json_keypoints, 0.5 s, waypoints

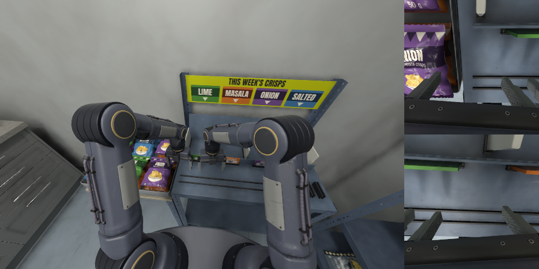R 436 0 917, -16 -2 -99, 14 -99 0, 110. L 437 169 917, -16 1 -99, -10 -100 0, 110. Base. Camera 55 9 1542, 71 7 -70, 10 -99 0
{"right": {"points": [455.1, 2.6, 1035.1, 427.5, 64.5, 916.8, 445.0, -63.9, 916.5]}, "left": {"points": [455.9, 167.3, 1035.2, 431.0, 104.2, 916.8, 443.5, 233.6, 916.5]}, "base": [0.0, 0.0, 0.000]}

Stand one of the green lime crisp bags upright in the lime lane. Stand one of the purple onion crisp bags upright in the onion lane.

{"right": {"points": [454.7, 3.2, 1035.4, 427.1, 65.0, 917.0, 444.6, -63.3, 916.8]}, "left": {"points": [455.5, 167.9, 1035.3, 430.6, 104.7, 916.9, 443.1, 234.1, 916.7]}, "base": [2.2, 156.1, 0.002]}
